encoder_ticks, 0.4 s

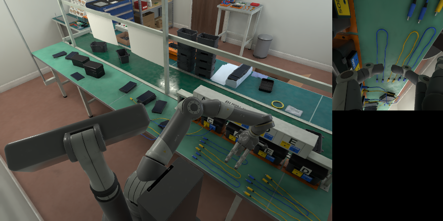R joints 78 64 -58 76 -90 -98 -28, -95 -606 854, 24 7 -97, -13 99 4, 17, tips 0 -21 158, 30 125 157, 0 19 160, -30 125 157. Torso joints 704. Base. Camera -287 217 1868, 50 -54 -68, -75 -67 -3
2932,2773,1391,2914,1029,927,1733,17,0,-21,158,30,125,157,0,19,160,-30,125,157,704,0,0,2048

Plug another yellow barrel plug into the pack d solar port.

2932,2773,1391,2915,1029,928,1733,17,0,-22,158,30,125,157,0,19,160,-30,125,157,704,-114,-1,2053
